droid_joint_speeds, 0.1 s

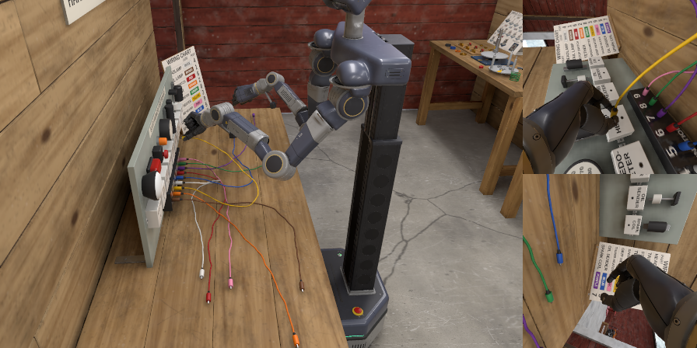R joints 0 7 52 114 25 -67 -96, 422 -489 971, 33 -69 -64, 90 43 1, 13, tips 15 27 124, 15 67 125, 6 43 74, -10 40 66, -21 40 59. L joints 5 48 -51 75 33 -47 -59, 633 -82 1002, 77 1 -64, -2 100 -1, 3, tips 17 -34 124, 16 -58 126, 7 -45 64, -10 -43 56, -22 -41 51. Torso joints 635. Base. Camera 424 1415 1733, -5 -85 -52, -100 6 0

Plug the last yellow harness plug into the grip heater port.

[0.00, 0.00, 0.00, 0.00, -0.01, 0.00, 0.00, 0.87, 0.000, 0.000, 0.000, 0.000, 0.000, 0.000, 0.000, 0.000, 0.000, 0.000, 0.000, 0.000, 0.000, 0.000, 0.000, 0.09, 0.13, -0.04, -0.30, 0.75, 0.06, -0.57, 1.00, -0.019, -0.002, 0.001, 0.000, 0.000, 0.000, 0.000, 0.000, 0.000, 0.001, 0.001, 0.012, 0.000, 0.000, 0.000, 0.000, 0.000, 0.000, 0.00]
